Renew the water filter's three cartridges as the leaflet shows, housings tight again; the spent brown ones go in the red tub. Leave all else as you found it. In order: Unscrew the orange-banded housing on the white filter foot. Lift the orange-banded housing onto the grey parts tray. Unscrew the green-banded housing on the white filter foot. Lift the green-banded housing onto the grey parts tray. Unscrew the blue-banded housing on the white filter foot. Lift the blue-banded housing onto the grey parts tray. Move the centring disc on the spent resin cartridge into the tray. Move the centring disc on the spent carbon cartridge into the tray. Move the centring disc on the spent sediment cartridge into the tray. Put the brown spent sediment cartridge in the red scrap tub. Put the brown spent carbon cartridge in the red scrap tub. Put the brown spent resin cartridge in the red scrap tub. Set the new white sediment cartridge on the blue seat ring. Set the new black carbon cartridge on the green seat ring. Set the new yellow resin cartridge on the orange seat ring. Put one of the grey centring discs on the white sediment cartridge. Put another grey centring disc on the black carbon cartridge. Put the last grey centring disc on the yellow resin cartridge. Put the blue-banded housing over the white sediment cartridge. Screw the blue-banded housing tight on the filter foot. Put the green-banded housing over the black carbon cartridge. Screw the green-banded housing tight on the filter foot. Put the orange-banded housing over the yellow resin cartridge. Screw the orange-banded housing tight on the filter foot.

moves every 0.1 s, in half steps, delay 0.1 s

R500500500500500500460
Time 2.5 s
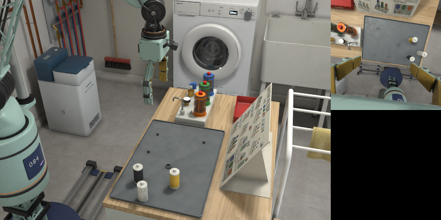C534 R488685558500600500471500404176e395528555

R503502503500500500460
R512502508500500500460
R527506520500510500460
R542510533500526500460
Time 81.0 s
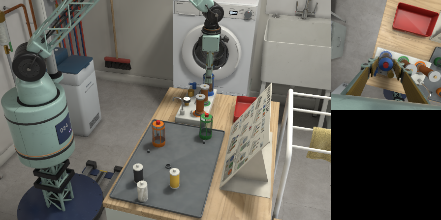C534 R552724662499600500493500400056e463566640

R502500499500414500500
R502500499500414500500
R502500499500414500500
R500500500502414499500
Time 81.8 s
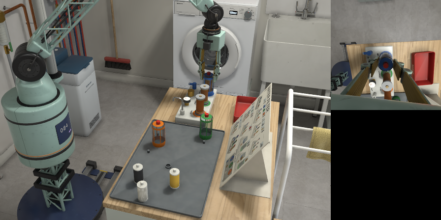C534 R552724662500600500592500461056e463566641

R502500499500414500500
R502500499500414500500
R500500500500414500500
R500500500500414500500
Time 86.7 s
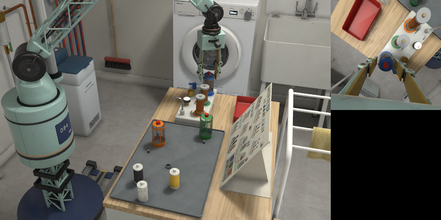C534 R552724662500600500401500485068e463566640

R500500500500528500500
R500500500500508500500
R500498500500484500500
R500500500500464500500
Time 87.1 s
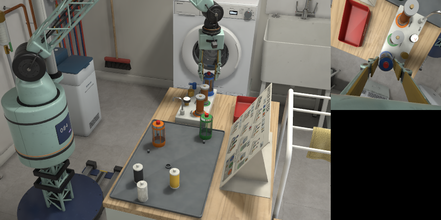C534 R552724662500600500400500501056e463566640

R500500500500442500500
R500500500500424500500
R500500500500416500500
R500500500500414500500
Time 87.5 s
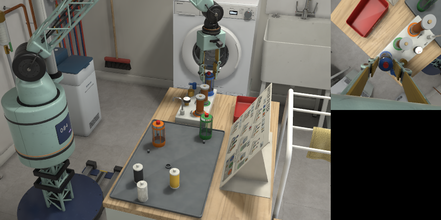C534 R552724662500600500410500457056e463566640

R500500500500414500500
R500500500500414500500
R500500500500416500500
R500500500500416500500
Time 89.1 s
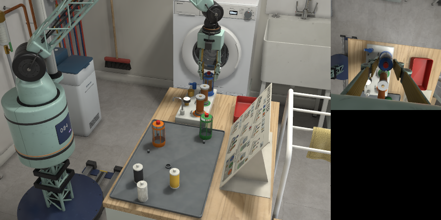C534 R552723662500600500597500477056e462565640

R501500497500414500500
R501500497500416500500
R502500499499416498500
R502500499499416498500
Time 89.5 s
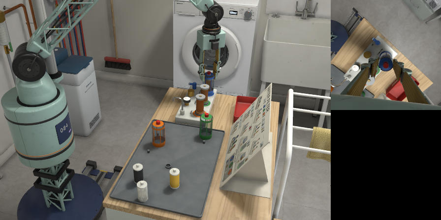C534 R552723662500600500593500537056e462565640

R502500499499414498500
R501500497499414498500
R502500499499414498500
R502500499499418498500
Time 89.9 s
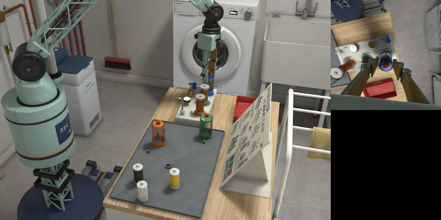C534 R552723662500600500554500584056e462565640

R502500499499432498500
R502500499499452498500
R502500499499474498500
hold
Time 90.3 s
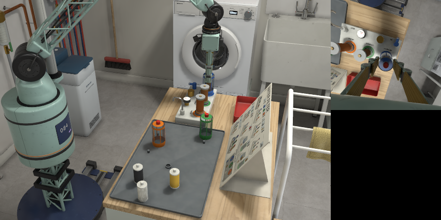C534 R552723662499600500513500599056e462565640

hold
hold
R502500499500502500512
R502500499500506500500
R502500499499520498500
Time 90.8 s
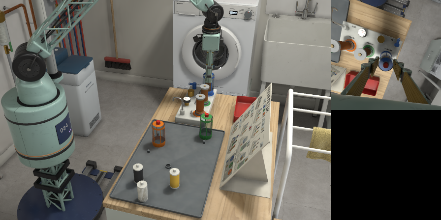C534 R552723662499600500511500599056e463565640

R502500499499536498500
R500500500500558500500
R500500500500576500500
R500500500500584500500
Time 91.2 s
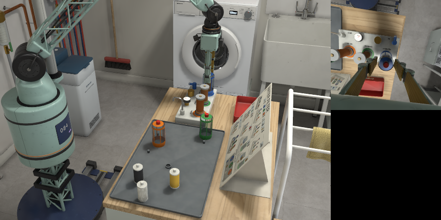C534 R552723662500600500535500594068e462565640

R498500501500586500500
R500500500500586500500
R500500500500584500500
R500500500500584500500
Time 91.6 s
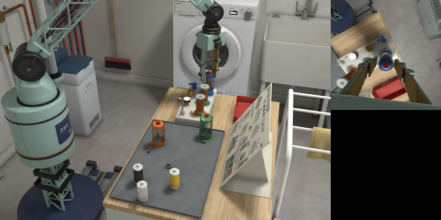C534 R552723662500600500583500556068e462565640

R500500500500584500500
R500500500500586500500
R500500500500586500500
R500500500500584500500
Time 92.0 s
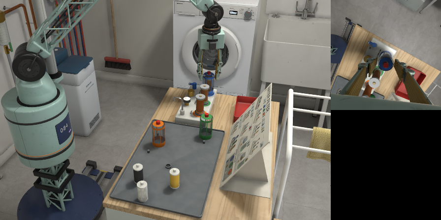C534 R552723662500600500600500498068e462565640

R500500500500584500500
R500500500500584500500
R500500500500584500500
R500500500500584500500
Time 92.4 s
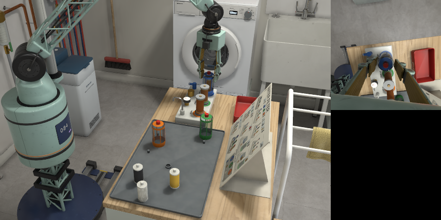C534 R552723662500600500581500441068e462565640

R501500502500584500500
R501500502500584500500
R500500500500586500500
R499500498500584500500
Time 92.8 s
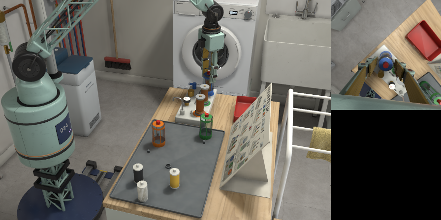C534 R552723662500600500532500405068e462565640

R500500500500584500500
R500500500500584500500
R500500500502584499500
R500500500502584499500
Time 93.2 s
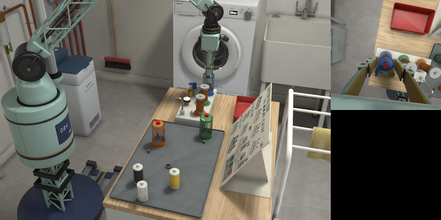C534 R552723662500600500472500404068e462565640

R500500500500584500500
R501500502500584500500
R500500500500584500500
R500500500500586500500
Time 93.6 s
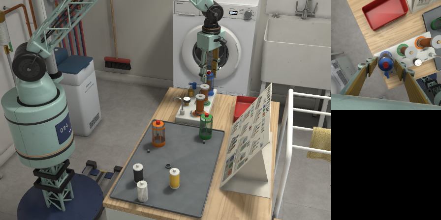C534 R552723662500600500422500438068e462565640

R500500500500582500500
R500500500500568500500
R500500500500548500480
R500500500500526500500
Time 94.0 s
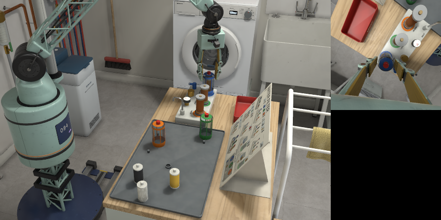C534 R552723662500600500400500490068e462565640

hold
R500500500500486500500
R500500500500464500500
R500500500500440500500
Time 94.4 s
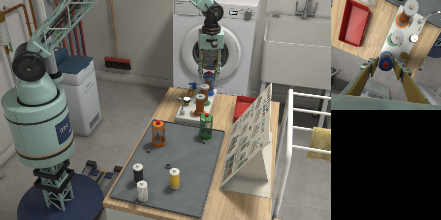C534 R552723662500600500400500499057e462565640

R500500500500424500500
R500500500500416500500
R500500500500414500500
R500500500500414500500
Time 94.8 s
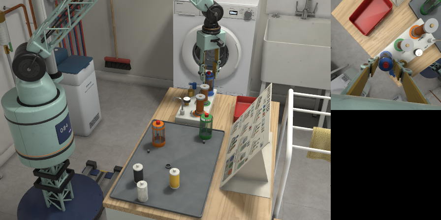C534 R552723662500600500413500451056e462565640

R500500500500416500500
R500500500500416500500
R500500500500414500500
R500500500500414500500
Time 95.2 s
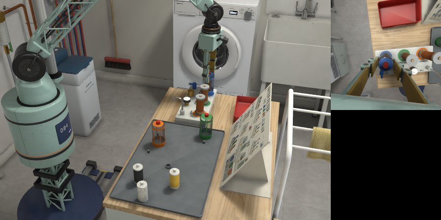C534 R552723662500600500457500410056e462565640

R500500500500416500500
R500500500500416500500
R500500500500414500500
R500500500500414500500
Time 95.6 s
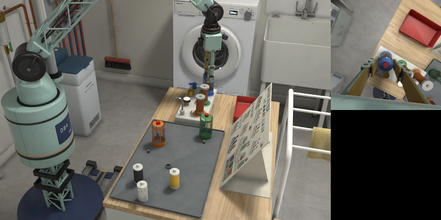C534 R552723662500600500517500402056e462565640

R500500500500416500500
R500500500500416500500
R500500500500414500500
R500500500500414500500
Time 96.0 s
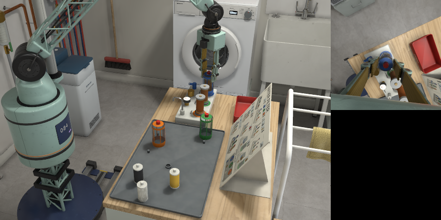C534 R552723662500600500571500430056e462565640

R500500500500416500500
R500500500500416500500
R500500500500414500500
R500500500499414498500
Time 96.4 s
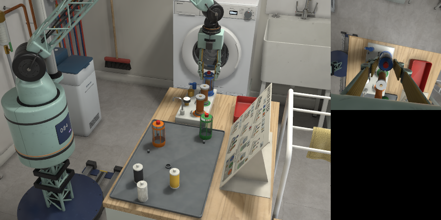C534 R552723662500600500599500484056e462565640

R500500500499416498500
R502500499499416498500
R502500499499414498500
R502500499499414498500
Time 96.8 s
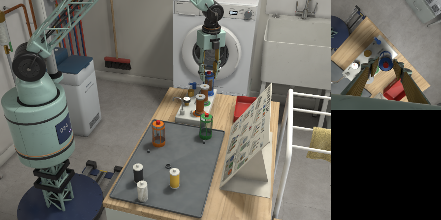C534 R552723662500600500590500544056e462565640

R502500499499414498500
R502500499499414498500
R502500499499418498500
R502500499499434498500
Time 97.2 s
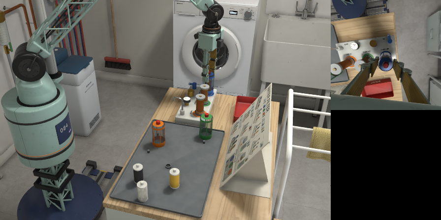C534 R552723662499600500547500588056e462565640

R502500499499452498500
R502500499500472500500
hold
hold
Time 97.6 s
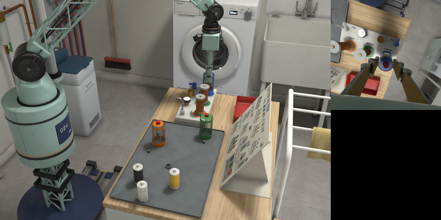C534 R552723662499600500512500599056e462565640

hold
R502500499499502498511
R502500499499506498500
R500500500500520500500
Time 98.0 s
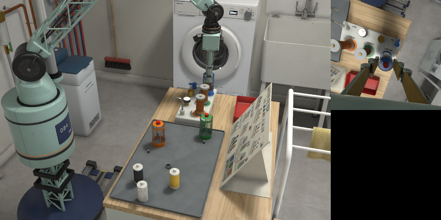C534 R552723662500600500511500599062e462565640

R500500500500538500500
R500500500500560500500
R500500500500576500500
R500500500500584500500
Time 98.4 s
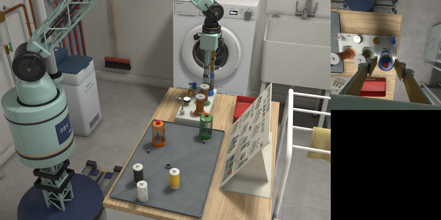C534 R552723662500600500542500591068e462565640

R500500500500586500500
R498500501500584500500
R500500500500584500500
R500500500500584500500
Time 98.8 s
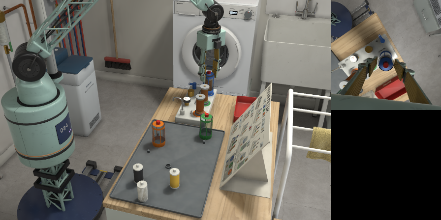C534 R552723662500600500587500550068e462565640

R500500500500586500500
R500500500500584500500
R500500500500584500500
R500500500500584500500
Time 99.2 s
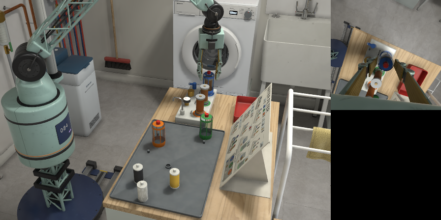C534 R552723662500600500600500491068e462565640

R500500500500586500500
R500500500500584500500
R500500500500584500500
R500500500500584500500
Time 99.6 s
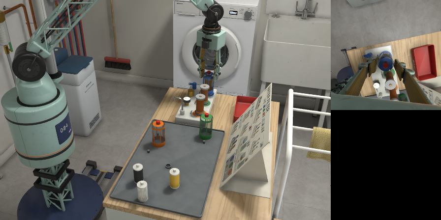C534 R552723662500600500576500435068e462565640

R500500500500584500500
R500500500500584500500
R500500500500586500500
R500500500500586500500
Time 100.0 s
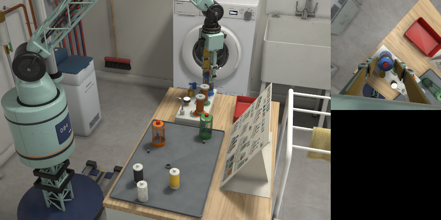C534 R552723662500600500525500403068e462565640

R500500500500584500500
R500500500500584500500
R500500500500584500500
R500500500500584500500
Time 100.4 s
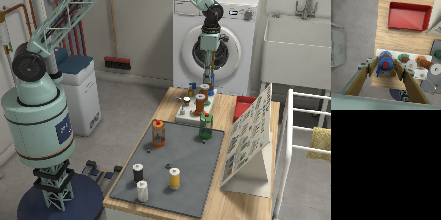C534 R552723662500600500464500407068e462565640

R500500500500584500500
R500500500500586500500
R500500500502586499500
R500500500502584499500
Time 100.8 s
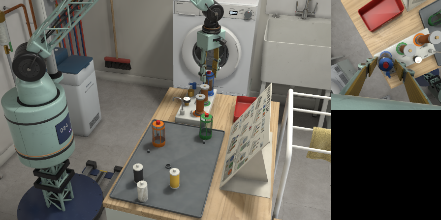C534 R552723662500600500417500445068e462565640

R500500500500580500500
R501500502500568500500
R500500500500550500480
R500498500500528500500
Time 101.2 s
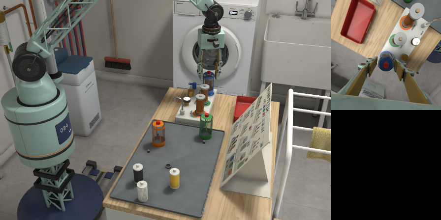C534 R552723662500600500400500495068e462565640

R500500500500508500500
R501500502500484500500
R500500500500464500500
R500500500500440500500
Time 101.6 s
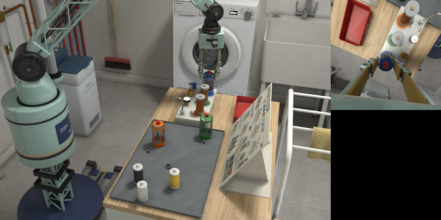C534 R552723662500600500400500496057e462565640

R500500500500422500500
R500500500500414500500
R500500500500416500500
R500498500500416500500
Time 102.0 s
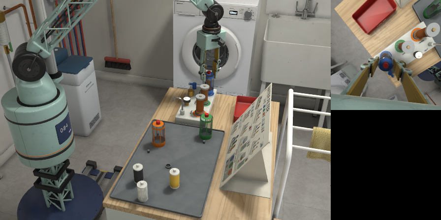C534 R552722662500600500417500444057e462565640

R500498500500416500500
R500498500500414500500
R500498500500414500500
R500498500499414498500
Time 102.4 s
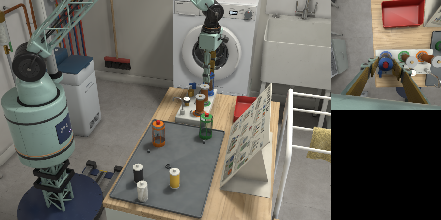C534 R552722662500600500465500407057e462565640

R498498501499416498500
R500498500500414500500
R500498500500414500500
R500498500500416500500
